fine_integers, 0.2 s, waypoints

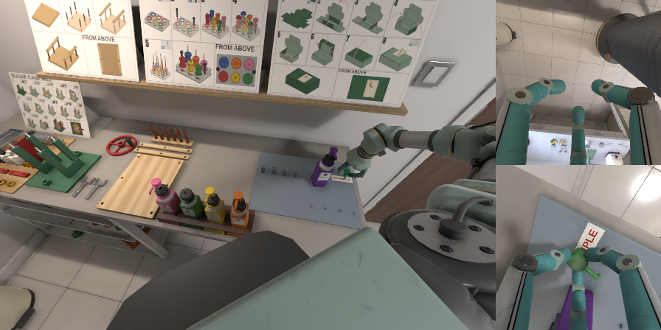R 353 -634 61, 15 -11 -98, -72 66 -19, 21, tips 0 -19 146, 16 9 146, -16 9 146. L 269 423 585, 0 0 -100, 5 -100 0, 40, tips 0 28 146, 24 -14 146, -24 -14 146. Head -25 50. Camera 94 -35 694, 58 -27 -77, -43 -90 0
35310,-63443,6075,-12267,27770,-2465,2140,0,-1910,14602,1597,919,14595,-1604,936,14638,26906,42272,58481,-31358,-758,28,3973,0,2802,14636,2392,-1396,14617,-2414,-1395,14620,-4430,8728

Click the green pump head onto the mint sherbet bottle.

32013,-58023,7929,-12560,27485,-2434,693,0,-278,13769,-473,-260,13431,531,-336,13301,26847,42295,58483,-31380,-769,21,3985,0,2820,14639,2428,-1405,14628,-2439,-1422,14630,-4423,8728
